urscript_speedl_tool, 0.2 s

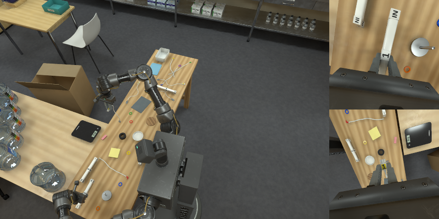R -432 1192 858, -7 99 -15, -92 0 40, 16. L -602 1498 344, 10 95 29, 94 0 -34, 22. Base. Camera 1563, -3 82 57, 100 4 0

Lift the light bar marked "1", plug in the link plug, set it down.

speedl(in_tool([0.000, 0.000, 0.000, 0.00, 0.00, 0.00]), a=5) # right
rq_move(254) # right
speedl(in_tool([0.002, 0.000, -0.007, 0.00, 0.00, 0.00]), a=5) # left
rq_move(255) # left
set_base([0.000, 0.000, 0.00])
